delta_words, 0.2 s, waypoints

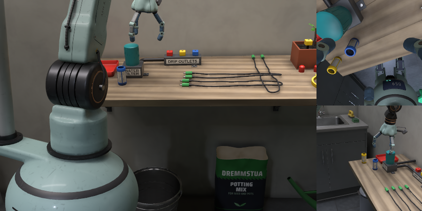R -75 395 1354, -13 99 -6, 46 1 -89, 109, tips 0 -62 146, 54 31 146, -54 31 146. Camera 582, -2 45 89, 100 4 0

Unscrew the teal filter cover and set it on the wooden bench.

R left 46 up 1 away 48 tipaway 2 cw 14 tipright 6 close 1t500500499i500500500m500500500
